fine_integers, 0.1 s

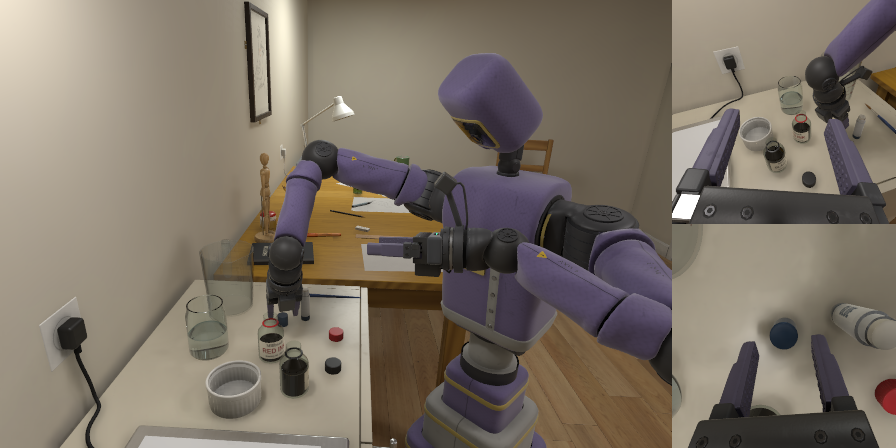R 330 -315 840, -16 -34 -93, -90 43 0, 42. L 321 -55 1075, 50 -86 -10, -85 -46 -24, 68. Camera 770 337 1323, -63 -70 -34, -75 67 2
33048,-31534,83969,14906,-23729,2864,4200,32087,-5528,107521,16048,-12066,16676,6800

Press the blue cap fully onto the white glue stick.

32800,-32170,82236,14912,-23749,2889,4200,32090,-5529,107499,16034,-12080,16696,6800
